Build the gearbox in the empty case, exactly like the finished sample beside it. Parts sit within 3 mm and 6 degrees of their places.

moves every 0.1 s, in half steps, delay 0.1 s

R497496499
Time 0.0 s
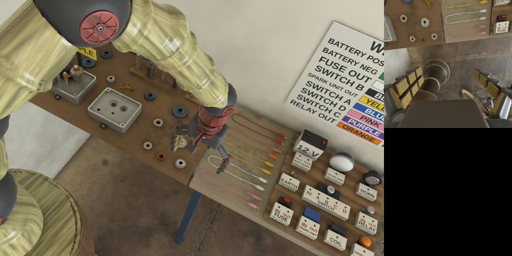C554 R541711380500600500586500449132e479565345

B502501500
B507504500
B515509500
B522513500
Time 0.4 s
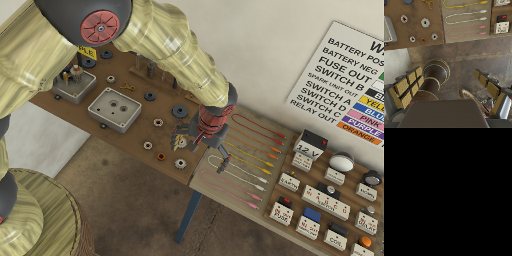C554 R541711381500600501586500449132e479565346

B529517499
B534519499
B537521500
B538522500
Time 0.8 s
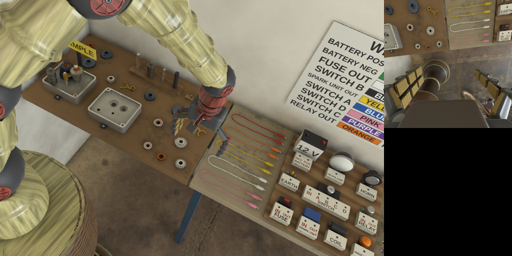C554 R542711397500600500586500449132e479565360

B539523500
B537522499
B534520499
B529517500
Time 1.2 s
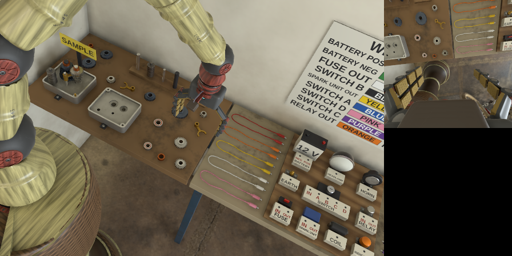C554 R542711414500600500586500449132e479565377

B524513500
B517509500
B509505500
hold
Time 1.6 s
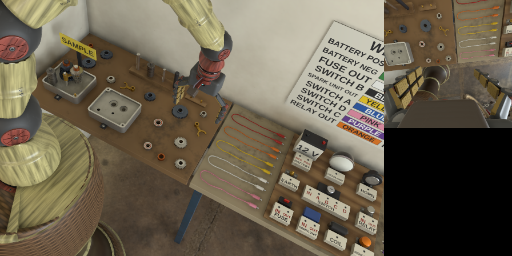C554 R542711424500600500586500449132e479565388

hold
hold
hold
hold
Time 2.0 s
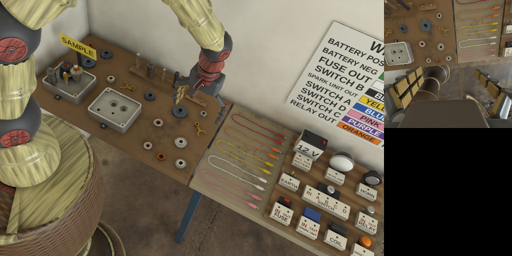C554 R542711424500600500586500449132e479565389

hold
hold
hold
hold
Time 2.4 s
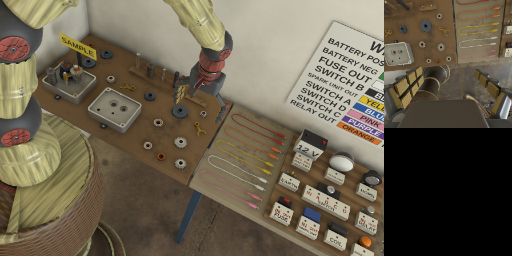C554 R542711424500600500586500449132e480565390

hold
R496486501
R492474507500500500460
R479460524500500500460
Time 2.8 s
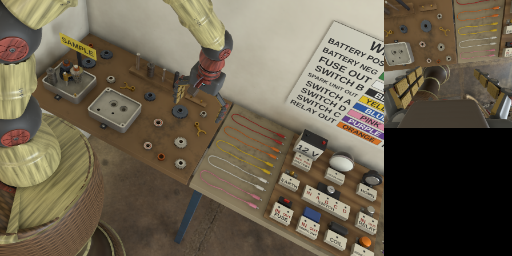C554 R542710424500600500586500449132e479565389

R463456545500502500460
R449466566
R441480580
R438496585
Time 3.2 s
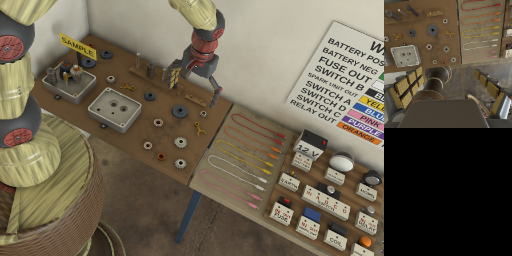C554 R533703437501600500585499448127e471561393

R439504587501502502460
R438514583501502502460
R441520580502502499460
R448534569502502499460
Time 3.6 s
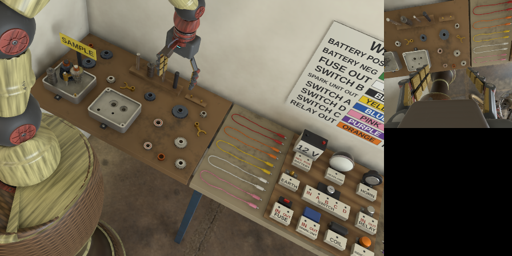C554 R522705453500600499585499447097e468562399

R457544553503502501461
R474542530
R491530511
R499514498
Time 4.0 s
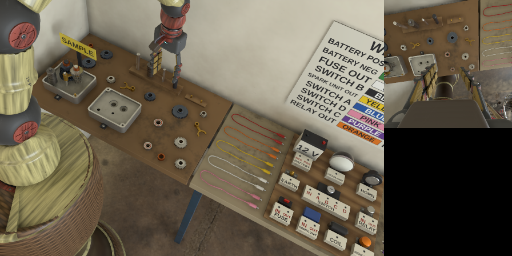C554 R515713463500600499584499446060e468567408

R501504496
hold
hold
hold
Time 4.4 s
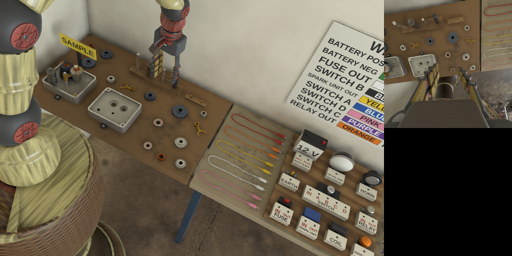C554 R515714463500600500584500446053e469568408

hold
R499496496
R499494496
hold
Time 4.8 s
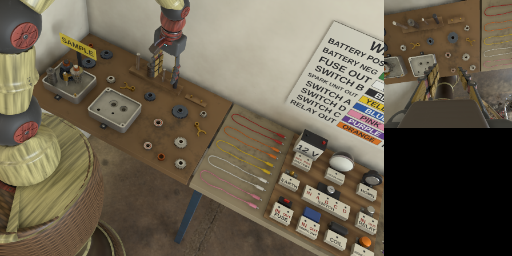C554 R515714463500600500584500446053e469568408

hold
hold
hold
R499502498
R499510496e505518507
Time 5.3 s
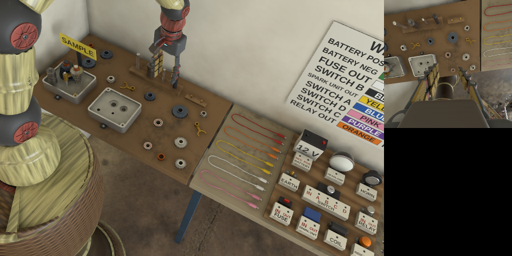C554 R515714463500600500584500446053e469568408

R499522496e504530505
R499532496e504542505
R499540498e505546507
R499548498e508550510
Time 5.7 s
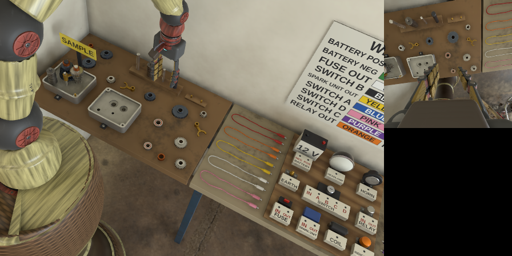C554 R515720463500600500584500446053e469572408

R499548498e508550510
R499540498e505548509
R499538498e504546505
R499538496e504546505
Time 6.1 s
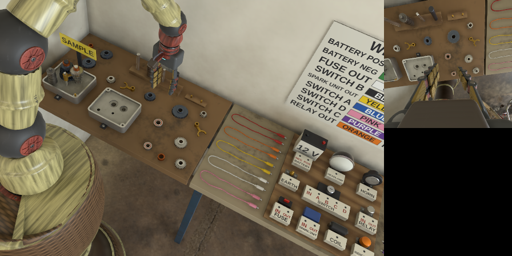C554 R515730463500600500584500446053e469581409

R499538496e505546507
R501534497e505544507
R501534497e505544507
R499536498e505544507
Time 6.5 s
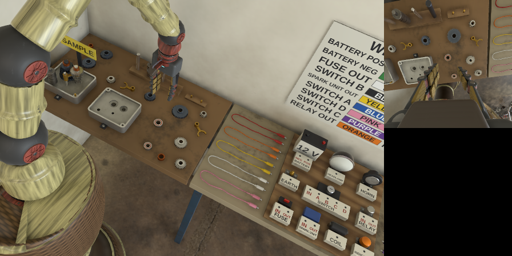C554 R515738463500600500584500446053e469590409

R499536498e505544507
R499532498e504542505
R499534498e504542505
R499534498e504542505
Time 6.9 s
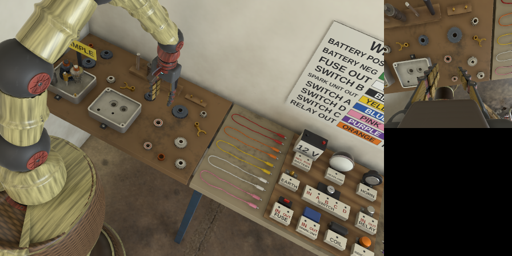C554 R515747463500600500584500446053e469600409

R499536498e505544507
R499534498e504542505
R499534496e504542505
R499534498e504542505
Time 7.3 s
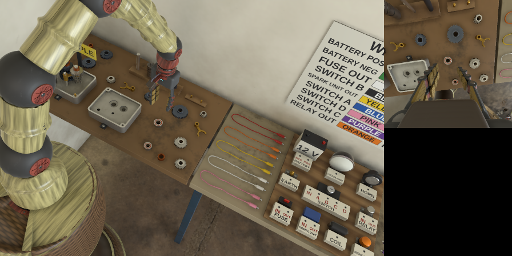C554 R515754463500600500584500446053e470606409

R499536498e505544507
R499534498e504542505
R499534498e504540505
R499532498e504540505
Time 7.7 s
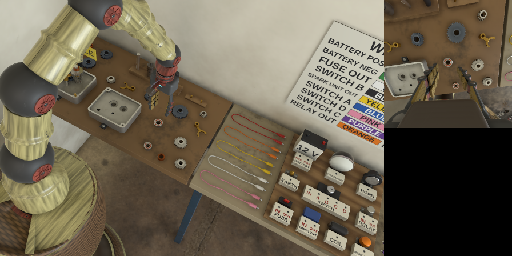C554 R515762463500600500584500446053e470613409

R499534498e505540507
R499530498e504538505
R499528498e504538505
R499528498e502538506
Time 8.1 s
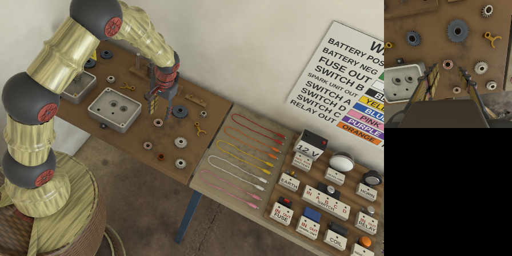C554 R515769463500600500584500446053e470621409

R499526498e501536504
R499518498e500532500
R499508498
hold
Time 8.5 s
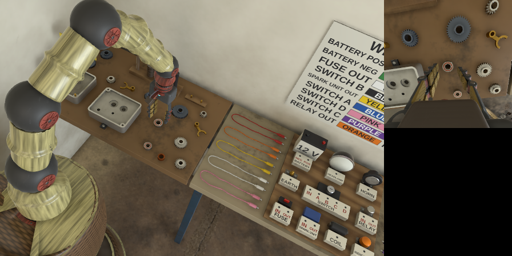C554 R515774463500600500584500446053e469628408

hold
hold
hold
R499506498
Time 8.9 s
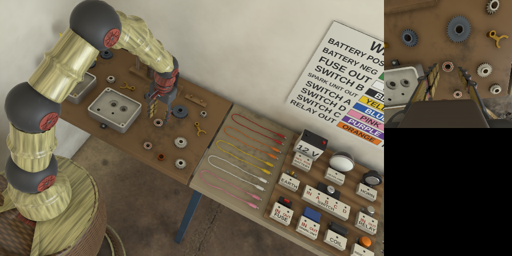C554 R515774463500600500584500446053e469627409

R499514498
R499528496
R499534498
R499532498
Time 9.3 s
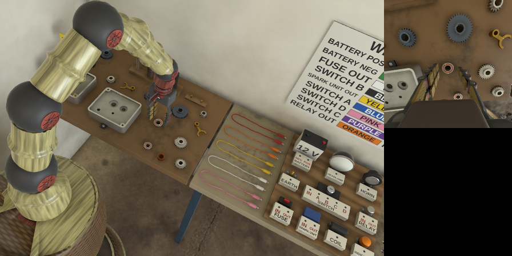C554 R515780463500600500584500446053e471630411

R499520498
R499508498
hold
hold
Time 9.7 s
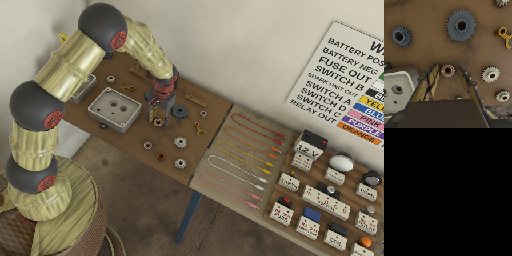C554 R515783463500600500584500446053e472632412

R499498498500500500460
R499498498500500500460
R499498498500500500460
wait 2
R499496498500500500460
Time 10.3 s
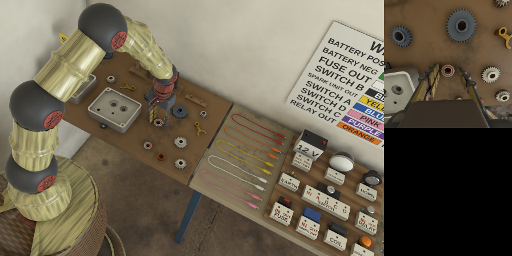C554 R515783463500600500584500446045e472632412

R499496498500500500460
R499496498500500500463
hold
hold
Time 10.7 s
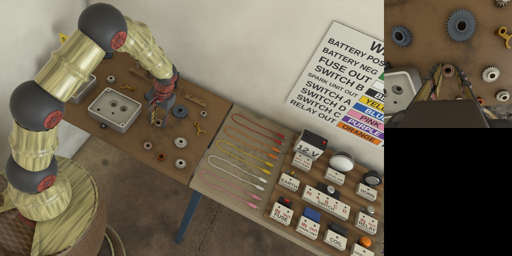C554 R515783463500600500584500446035e472632412

hold
hold
hold
hold
R497484499
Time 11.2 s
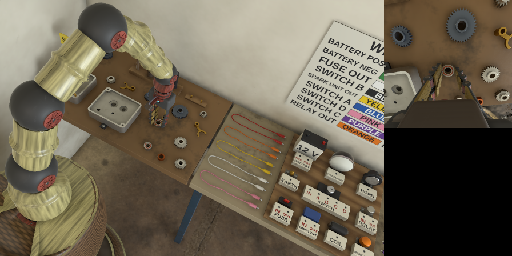C554 R515783463500600500584500446035e472632412

R494468500
R480442505
R460428512
R431430520
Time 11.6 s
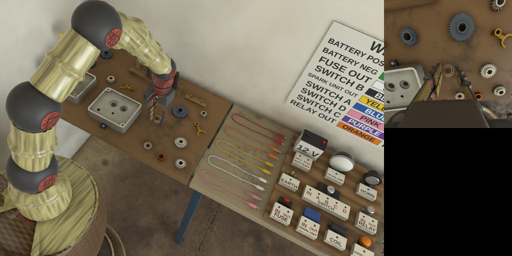C554 R512775464500600500584500446035e469629410

R410446527500502500500
R397466533
R393480535
R391492533499502503500
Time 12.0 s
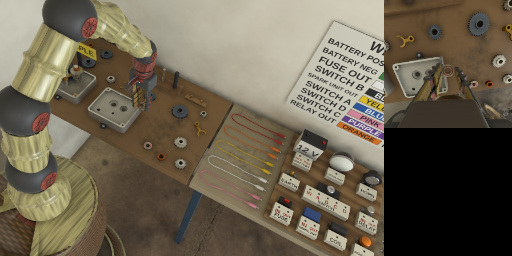C554 R491765471501600500584499445035e454621407

R393502533
R402518528
R419532522
R450538513
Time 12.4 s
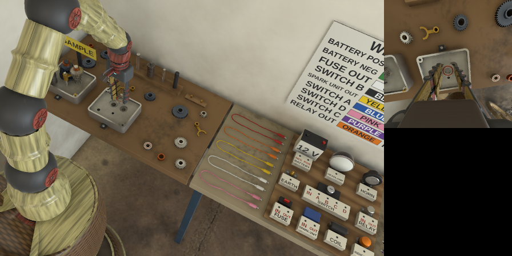C554 R471768477501600499583498445035e447622411

R477532506
R496518499
hold
R501498496
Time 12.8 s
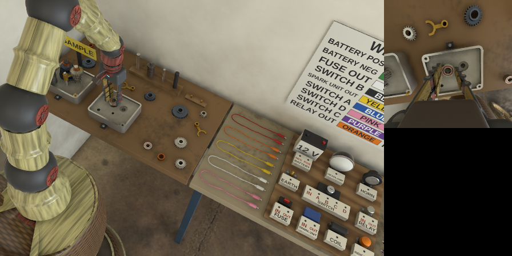C554 R468773478500600499583499445035e447624414

hold
hold
hold
hold
hold
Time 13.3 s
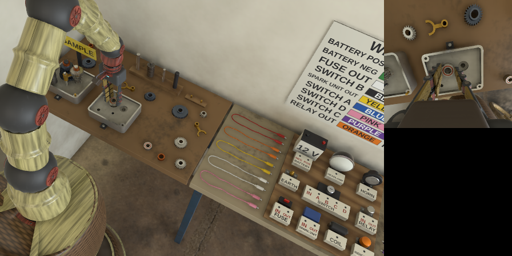C554 R468774478500600499583500445035e447624414

hold
R501494497
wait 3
R501500496
R499504496
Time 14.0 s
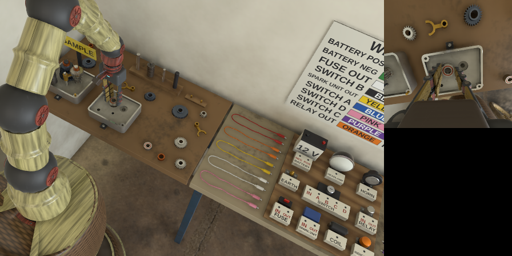C554 R468773478500600499583500445035e447624414

R498508494
R499508496
R501506496
R501504497
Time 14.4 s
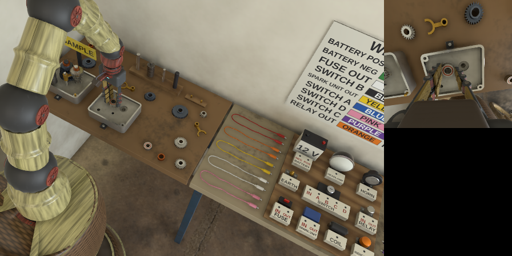C554 R467775478500600499583499445035e447625415

R501504497
hold
hold
R499498498502502499510
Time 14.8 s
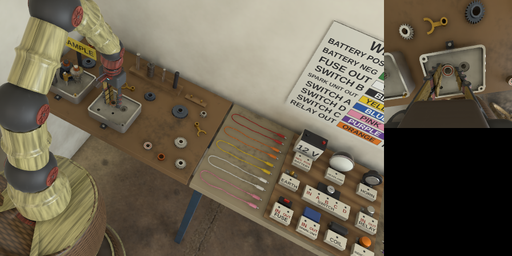C554 R467777478500600499583500445035e447625416

R499498498502502499508
R501498497500500500500
hold
hold
